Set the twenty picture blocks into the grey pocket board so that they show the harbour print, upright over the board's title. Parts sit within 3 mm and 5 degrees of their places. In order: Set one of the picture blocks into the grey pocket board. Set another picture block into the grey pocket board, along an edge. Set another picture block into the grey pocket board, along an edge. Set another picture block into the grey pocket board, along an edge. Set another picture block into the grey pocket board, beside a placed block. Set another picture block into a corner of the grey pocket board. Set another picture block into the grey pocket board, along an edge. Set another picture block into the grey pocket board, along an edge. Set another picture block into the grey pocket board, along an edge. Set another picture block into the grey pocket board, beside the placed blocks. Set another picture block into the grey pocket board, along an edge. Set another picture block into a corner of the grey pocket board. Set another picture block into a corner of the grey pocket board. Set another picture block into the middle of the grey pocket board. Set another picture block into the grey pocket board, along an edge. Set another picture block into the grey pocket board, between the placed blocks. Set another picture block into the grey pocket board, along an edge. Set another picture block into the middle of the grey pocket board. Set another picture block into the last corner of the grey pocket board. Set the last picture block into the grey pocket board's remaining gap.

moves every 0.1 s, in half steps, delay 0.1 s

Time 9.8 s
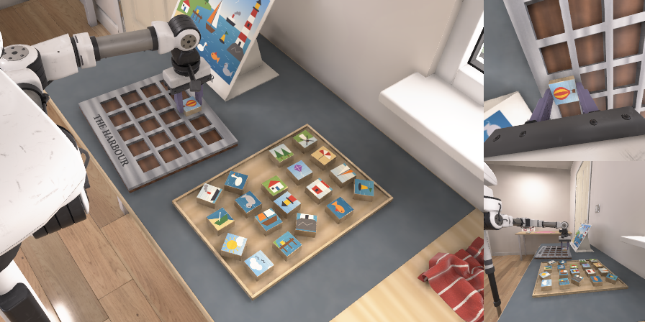C550 R474740495500600501415501447044e395678452

hold
R500500500500502500510
R500500500500502500504
hold
hold
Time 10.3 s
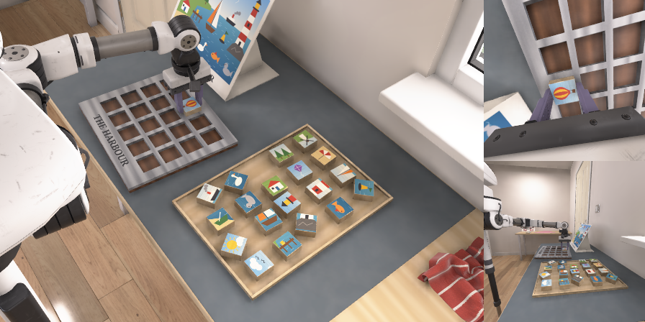C550 R474740495500600501415501448048e395678452

hold
hold
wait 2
R500488500
R500474500
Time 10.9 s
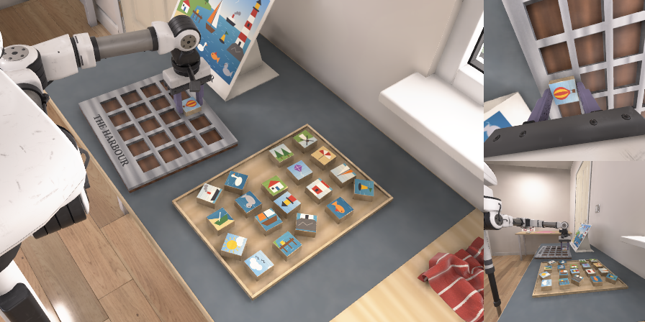C550 R474740495500600501415501448048e395678452

R500460500
R502458500
R514464496500498500500
R529474489500498500507
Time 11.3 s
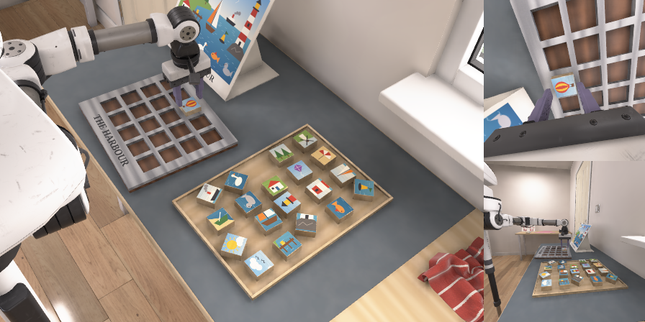C550 R474734495500600501415501448048e394674452

R557484479500498500500
R582490471498496500500
R602494464498494500500
R609496459500494500500
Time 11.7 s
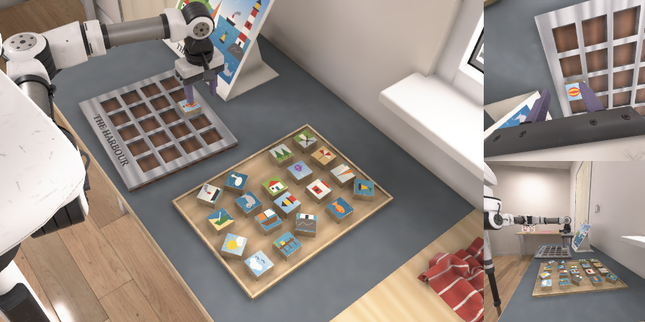C550 R485729491500600501416501446055e402672455

R615498456500494500500
R615502458500494500500e598506515
R615506458500494500500e601508511
R613508458500494500500e600508503
